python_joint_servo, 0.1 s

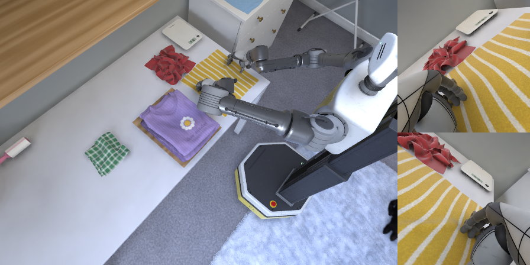R joints 30 32 -49 104 10 -76 61, 668 -150 15, 1 0 -100, 100 -2 1, 76, tips 11 5 134, 25 97 136, 7 97 135, -11 97 131. L joints 84 40 -125 104 19 -50 126, 669 110 16, 1 0 -100, -100 5 -1, 76, tips 11 -5 133, 25 -97 136, 6 -96 136, -12 -97 132. Torso joints 712. Base. Camera 258 818 1250, 21 -36 -91, -75 -66 9
right.servo_j([0.525, 0.555, -0.862, 1.807, 0.168, -1.324, 1.072])
right.gripper.move(0.076)
right.move_thumb(0.011, 0.005, 0.134)
right.move_index(0.025, 0.097, 0.136)
right.move_middle(0.007, 0.097, 0.135)
right.move_ring(-0.011, 0.097, 0.131)
left.servo_j([1.464, 0.703, -2.176, 1.821, 0.330, -0.880, 2.194])
left.gripper.move(0.076)
left.move_thumb(0.011, -0.005, 0.133)
left.move_index(0.025, -0.097, 0.136)
left.move_middle(0.006, -0.096, 0.136)
left.move_ring(-0.012, -0.097, 0.132)
torso.move(0.712)
base.move(0.000, 0.000, 0.000)

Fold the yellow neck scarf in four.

right.servo_j([0.526, 0.554, -0.862, 1.804, 0.171, -1.322, 1.070])
right.gripper.move(0.073)
right.move_thumb(0.011, 0.007, 0.134)
right.move_index(0.024, 0.096, 0.136)
right.move_middle(0.007, 0.095, 0.136)
right.move_ring(-0.011, 0.095, 0.131)
left.servo_j([1.462, 0.703, -2.176, 1.818, 0.331, -0.876, 2.192])
left.gripper.move(0.072)
left.move_thumb(0.012, -0.009, 0.134)
left.move_index(0.025, -0.096, 0.136)
left.move_middle(0.006, -0.094, 0.136)
left.move_ring(-0.012, -0.096, 0.132)
